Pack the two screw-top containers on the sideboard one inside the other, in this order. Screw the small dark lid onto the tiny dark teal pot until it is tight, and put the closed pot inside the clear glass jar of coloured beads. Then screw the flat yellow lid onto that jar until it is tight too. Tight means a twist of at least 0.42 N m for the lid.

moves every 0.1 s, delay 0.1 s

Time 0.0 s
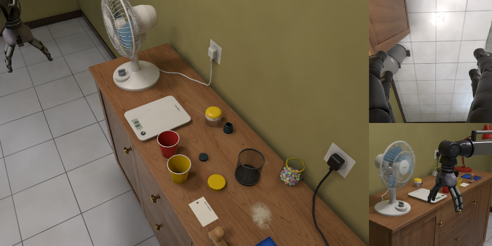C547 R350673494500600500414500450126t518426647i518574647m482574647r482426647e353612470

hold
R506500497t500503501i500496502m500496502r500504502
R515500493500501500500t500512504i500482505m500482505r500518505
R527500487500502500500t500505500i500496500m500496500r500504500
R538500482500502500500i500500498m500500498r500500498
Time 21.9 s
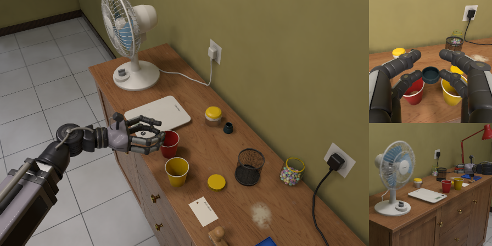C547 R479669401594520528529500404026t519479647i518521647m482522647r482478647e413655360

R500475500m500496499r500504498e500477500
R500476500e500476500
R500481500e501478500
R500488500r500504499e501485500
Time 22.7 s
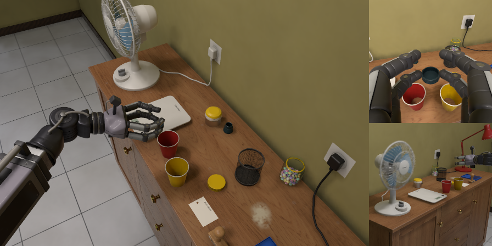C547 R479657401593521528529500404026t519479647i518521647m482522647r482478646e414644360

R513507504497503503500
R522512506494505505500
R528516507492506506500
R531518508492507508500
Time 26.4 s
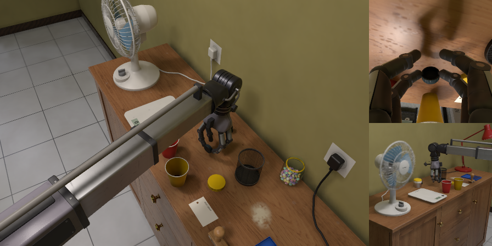C547 R523705418490599488573499431026t519479647i518521647m482522647r482478647e512644407

R500512500e501512499
R500518500e501518499
R500518500e501517499
R500512500e501512499
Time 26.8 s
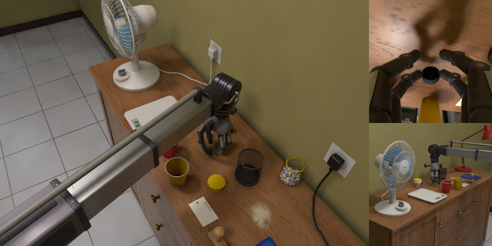C547 R523710418490599488573499431026t519479647i518521647m482522647r482478647e512650407

hold
hold
hold
Rm500494498
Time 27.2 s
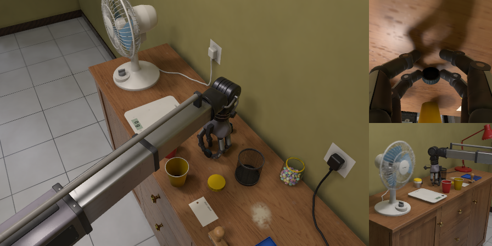C547 R523712418489599488573499431026t519479647i518521647m482522647r482479646e513651407

hold
R500500501501500500500
R501500502
R503500502501500499500
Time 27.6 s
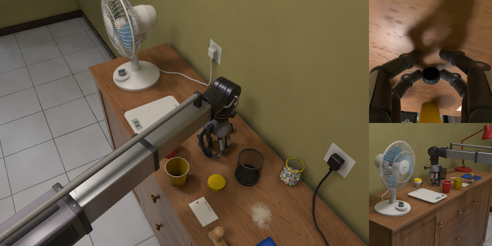C547 R523712418489599489573500431026t519479647i518521647m482522646r482479646e513651407

R504501503m500493499
R503501504501500499500
R503501504
R503501503501500499500
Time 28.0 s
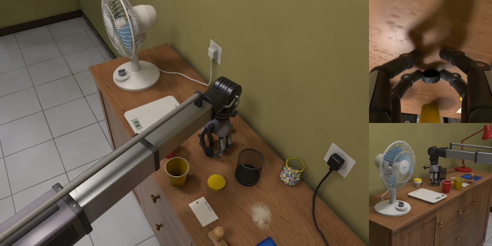C547 R525712419491599490573500431026t519479647i518521647m482522647r482479646e513651408

R502501502501500499500
R501500501501500499500
R501500501m500493498r500506499
hold
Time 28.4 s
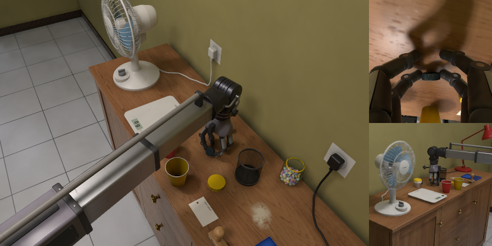C547 R525712420492599491573500431026t519479647i518521647m482522647r482479646e513651408

hold
hold
hold
R500500500501500499500r500506498
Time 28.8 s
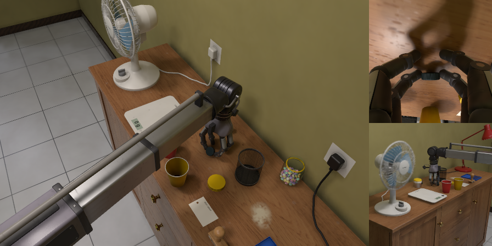C547 R525712420492599491573500431026t519479647i518521647m482522647r482478647e513651408

R501501501502500499500
R501501501503500498500
R501501501504500496500
R500501501504500495500
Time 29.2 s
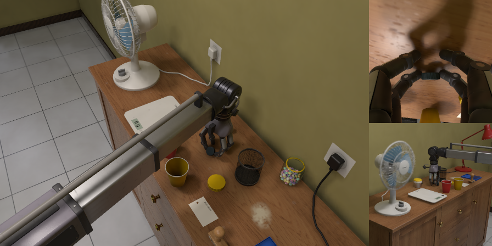C547 R526712421494600494573500431026t519479647i518521647m482522647r482478647e512651406

R500501501504500496500
R501500500504500497500m500493498
R501500500503500498500t500497500i500503500m500496498r500503498
R500500500t500493500i500507500m500501498r500499498
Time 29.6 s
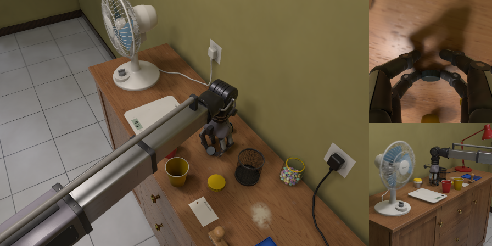C547 R526712421499600499573500431026t519479647i518521647m482521647r482478647e509651403

Rm500502499r500498499
Rm500503499r500497499
Rm500503500r500497500
Rm500504501r500496501
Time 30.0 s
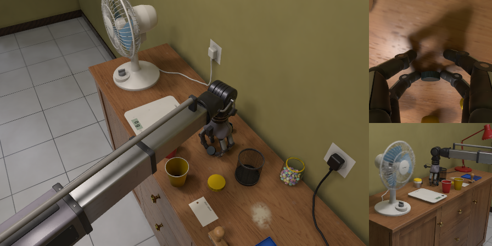C547 R526712421500600500573500431040t519472647i518528647m482524645r482476645e509651403

Rm500504501
hold
hold
R495500495
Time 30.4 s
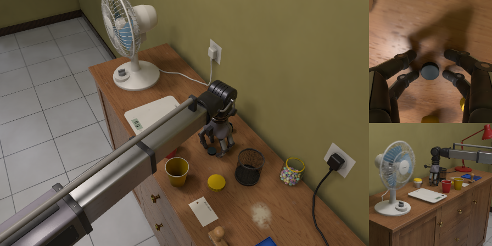C547 R526712421500600500573500431040t519472647i518528647m482528646r482472646e509651403

R490500492
R491500493
hold
hold
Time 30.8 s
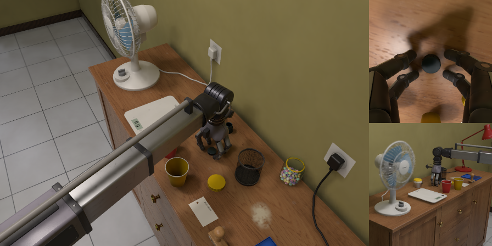C547 R523712419500600500573500431040t519472647i518528647m482528646r482472646e506651401

hold
hold
R500501500
R500502500
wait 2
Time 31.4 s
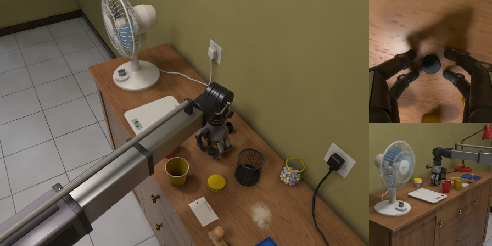C547 R523713419500600500573500431040t519472647i518528646m482528646r482472646e506651401

hold
Rt500505500i500495500m500496500r500504500
Rt500511500i500490500m500490500r500510500
Rt500512500i500488500m500489500r500511500
Rt500512500i500488500m500489500r500511500
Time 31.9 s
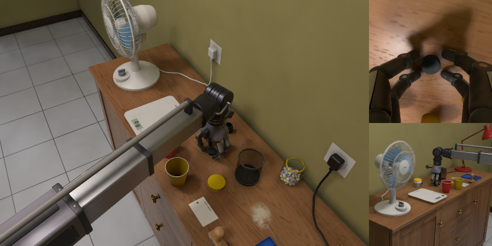C547 R523713419500600500573500431024t519481647i518521646m482520646r482480646e506651401

Rt500505500i500494500m500494500r500504500
Rt500504500i500495500m500496500r500504500
Rt500501500i500499500m500499500r500501500
Rt500504498i500495498m500495498r500506498
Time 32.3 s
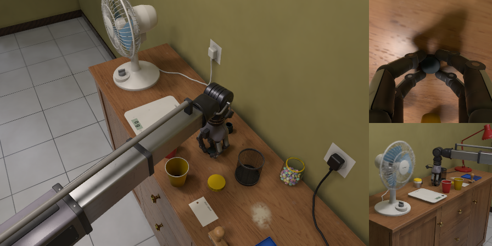C547 R523713419500600500573500431011t519487647i518514646m482515646r482485646e506651401

Rt500507497i500491496m500491496r500510496
hold
Rm500492497
hold
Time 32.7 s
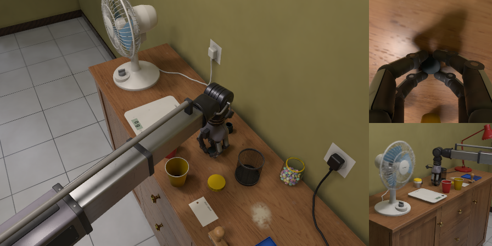C547 R523713419500600500573500431005t519490645i518511645m482513645r482488645e506651401

Ri500494498m500493498
hold
hold
R500499500
R500494500e500494500
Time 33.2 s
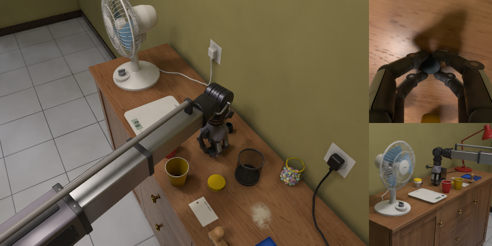C547 R523713419500600500573500431005t519490645i518512645m482512645r482488645e506651401

R500486500e500486500
R500478500e500480500
R500472500e500476500
R500470500e500476500
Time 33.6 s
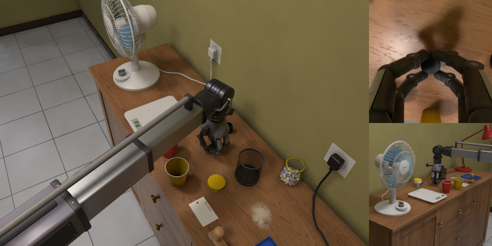C547 R523707419500600500573500431005t519490645i518512645m482512645r482488645e506644401

R500470500e500477500
R500470500e500477500
R500470500e500477500
R500470500e500477500
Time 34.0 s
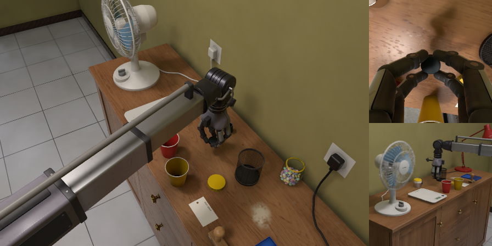C547 R523697419500600500573500431005t519490645i518512645m482512645r482488645e506634401

R500470500e500476500
R500471500e500477500
R500474500e500477500
R500481500e500481500
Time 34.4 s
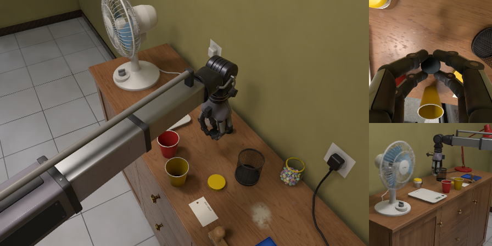C547 R523687419500600500573500431005t519490645i518512645m482512645r482488645e506624401

R500490500
hold
hold
hold
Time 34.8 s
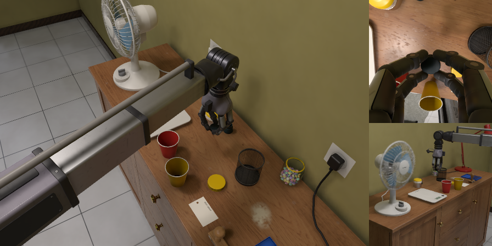C547 R523683419500600500573500431005t519490645i518512645m482512645r482488645e506621401

hold
R504499505500490500500
R507499510500479500500
R511500517500466500500
R514501521500457500500
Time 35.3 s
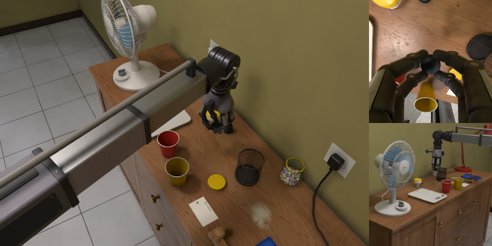C547 R525683422500600500585500447005t519490645i518512645m482512645r482488645e509621404

R517500524500451500500
R518500526500447500500
R517500526500446500500
R517500526501446500500
